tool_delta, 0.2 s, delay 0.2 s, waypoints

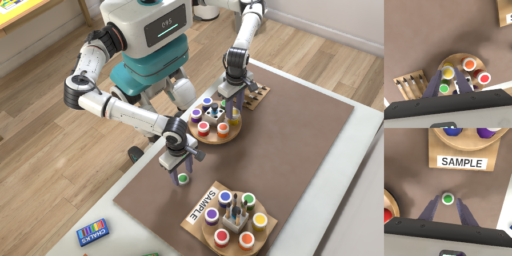R -95 985 559, 0 100 0, -69 0 -73, 56. L 101 921 787, 0 100 0, -74 0 -68, 42. Base. Camera 1790, -5 79 61, 100 6 0

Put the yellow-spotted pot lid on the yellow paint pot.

R500500510500501500500 L500500510500500502490 B500500500
